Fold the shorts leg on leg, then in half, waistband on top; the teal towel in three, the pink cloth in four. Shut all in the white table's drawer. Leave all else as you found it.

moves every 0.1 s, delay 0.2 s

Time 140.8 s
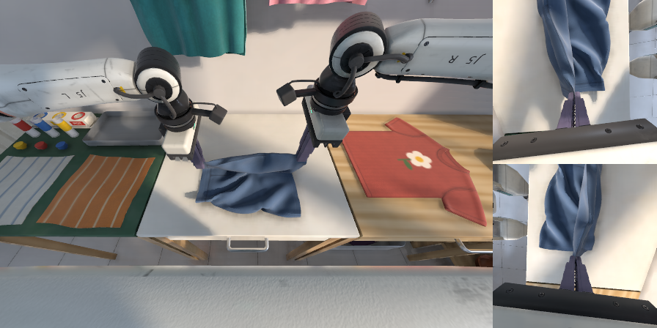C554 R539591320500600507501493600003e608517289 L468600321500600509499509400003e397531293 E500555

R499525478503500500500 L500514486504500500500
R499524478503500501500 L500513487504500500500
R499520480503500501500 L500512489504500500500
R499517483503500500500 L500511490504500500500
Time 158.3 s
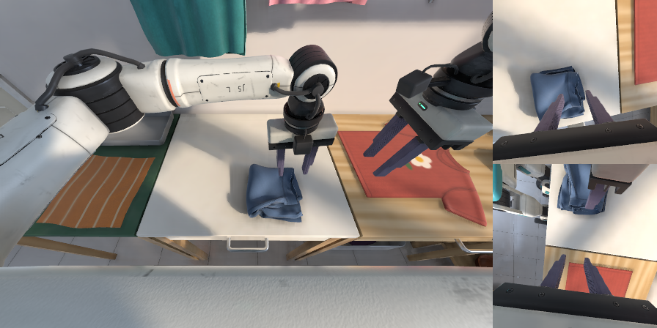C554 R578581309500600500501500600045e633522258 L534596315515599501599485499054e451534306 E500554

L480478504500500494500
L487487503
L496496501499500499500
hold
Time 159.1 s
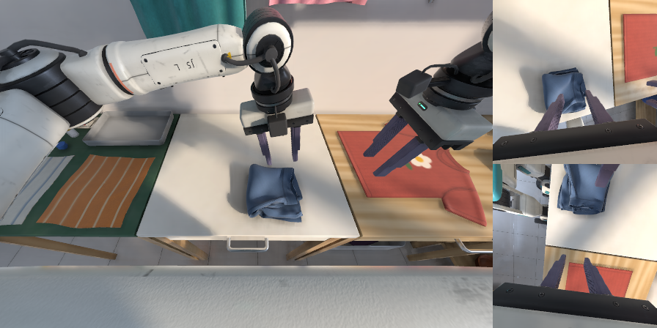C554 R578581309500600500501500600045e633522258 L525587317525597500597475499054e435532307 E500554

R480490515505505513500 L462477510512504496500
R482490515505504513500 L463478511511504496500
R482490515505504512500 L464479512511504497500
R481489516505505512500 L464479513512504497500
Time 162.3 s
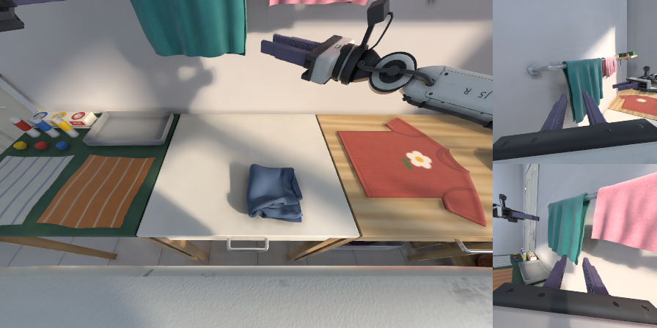C554 R515539372423501564564500577039e622535277 L423515373578501563563500422039e370541259 E500554

hold
hold
E500497
E505481
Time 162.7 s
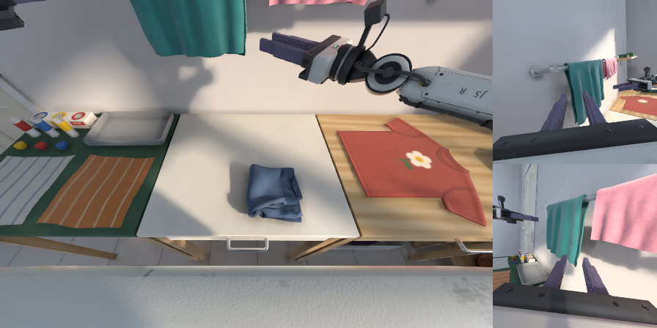C554 R515538372424500565565500576039e622534278 L422514373577500563563500423039e371542261 E500554

E511454
E518428
E520418
E518430
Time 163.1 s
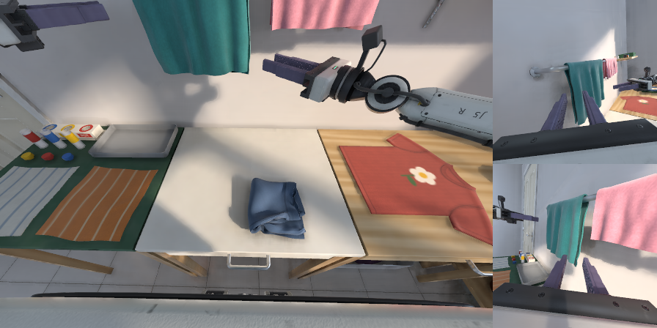C548 R519540371426500567567500574039e623536273 L426516374579500561561500421039e371544263 E502548

hold
hold
hold
hold
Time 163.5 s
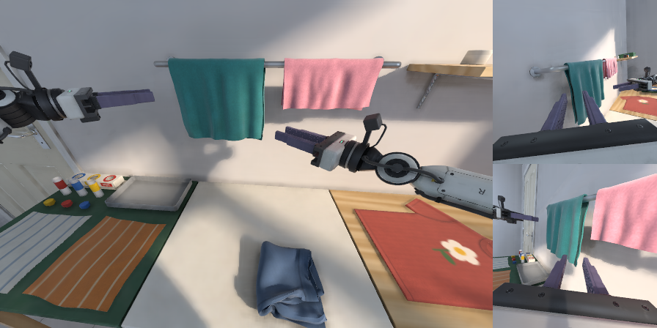C532 R528546366430500572572500570039e625541262 L436521376583500555555500417039e374549269 E506532

hold
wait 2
R495497504500500500503 L505495502500500500503
R489495508500500500505 L510490505500500500505
R487494509 L511488506
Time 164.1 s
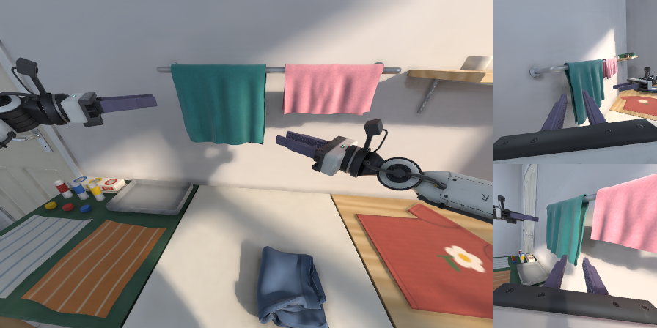C531 R529546366431500572572500569039e626542261 L437522376583500555555500417039e374549269 E506532

R488494509500500500506 L511489505500500500509
R488493509 L511489504
R488494509500500500503 L511489505500500500503
R488494509 L511489505
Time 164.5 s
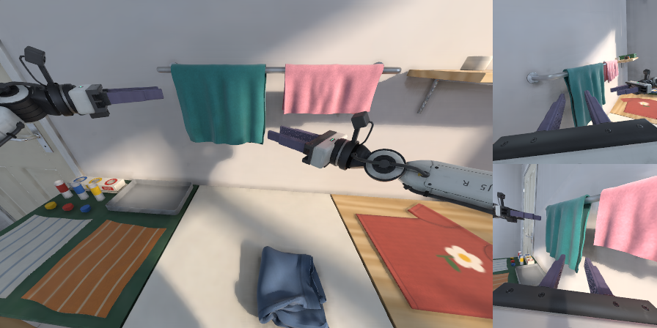C531 R523543370431500572572500569048e622537266 L442516379583500555555500417048e376548273 E506532

R488494509500500500503 L511488505500500500503
R489493509 L511488505
R489494508 L510490505
R493496505 L506494503
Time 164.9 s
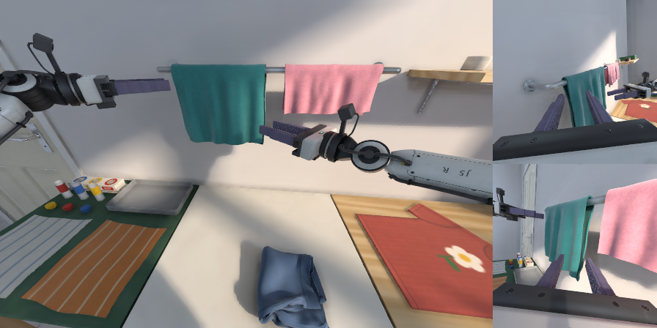C531 R518541374430500572572500570054e617533271 L446512380584500555555500416054e379546277 E506532

hold
hold
hold
R498501499 L501500499
R497501499 L503501499
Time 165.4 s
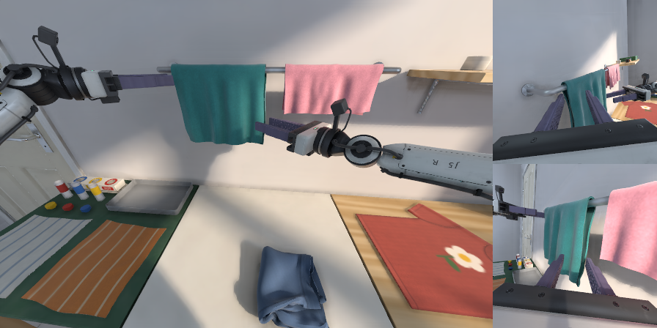C531 R515539376430500572572500570054e614531274 L449509382584500555555500416054e381545280 E506532

R496500499 L504501499
R496499500 L504501499
R495499501 L504500500
R495500503 L505500501
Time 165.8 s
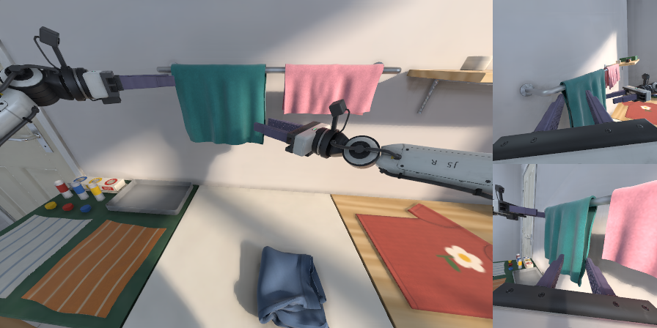C531 R514539376430500572572500570054e614530274 L450509381584500555555500416054e381545279 E506532

R494501504 L507500503
R494501505 L508500504
R494500505 L508500504
R493500505 L507500504
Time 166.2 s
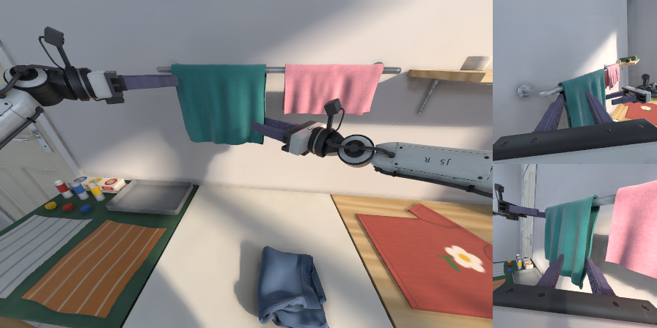C531 R512539377430500572572500570054e612529276 L453509382584500555555500416054e381545280 E506532

R493500505 L507501503
R494501505 L507502503
R494501505 L507503503
R494501504 L507505503
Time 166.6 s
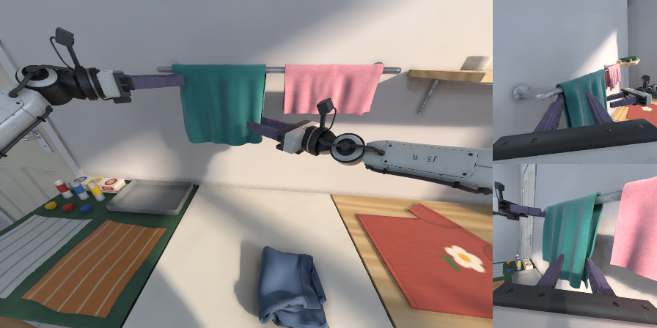C531 R509539379430500572572500570054e609529278 L456510383584500555555500416054e383545282 E506532

R494502504 L507506503
R495502504 L506506503
R497501503 L504504502
hold
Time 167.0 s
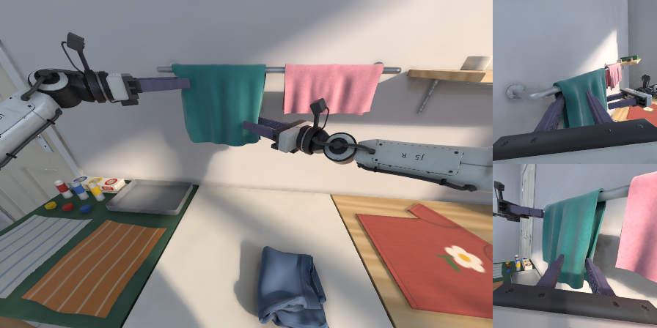C531 R506540381430500572572500570054e606529280 L459511385584500555555500416054e384546283 E506532

hold
hold
hold
hold
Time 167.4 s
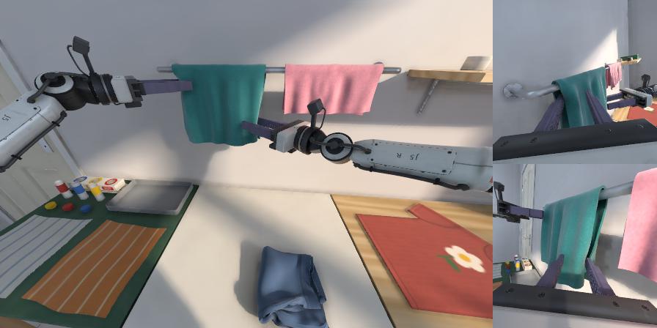C531 R505540382430500572572500570054e605530281 L460513385584500555555500416054e384546284 E506532

hold
hold
hold
hold
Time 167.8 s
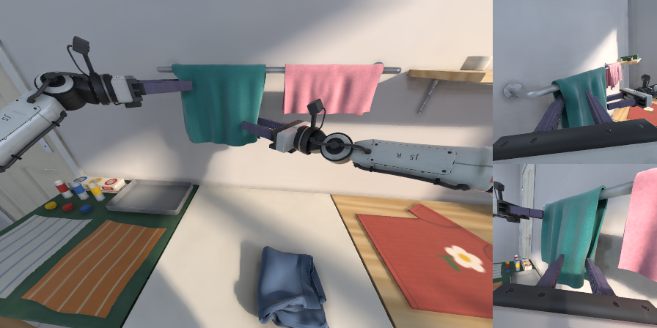C531 R505540382430500572572500570054e605530281 L460512385584500555555500416054e384546284 E506532

hold
hold
hold
hold
